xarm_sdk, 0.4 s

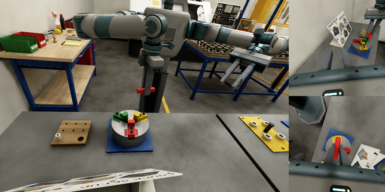R 627 -56 248, 0 0 -100, 90 44 0, 17. L 658 247 352, 61 -57 -54, -68 -73 0, 32. Base. Camera 1147 -49 567, -83 -2 -56, -10 99 12
right.set_servo_cartesian([626.9, -55.8, 247.8, 179.9, -0.1, 116.2])
right.set_gripper_position(114)
left.set_servo_cartesian([658.1, 247.4, 352.4, -179.5, -57.2, -43.6])
left.set_gripper_position(216)
base.move(0.0, 0.0, 0.0)

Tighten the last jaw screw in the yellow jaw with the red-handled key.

right.set_servo_cartesian([623.2, -51.9, 247.8, 179.7, 0.2, 169.2])
right.set_gripper_position(0)
left.set_servo_cartesian([658.1, 247.3, 352.4, -179.4, -57.1, -43.7])
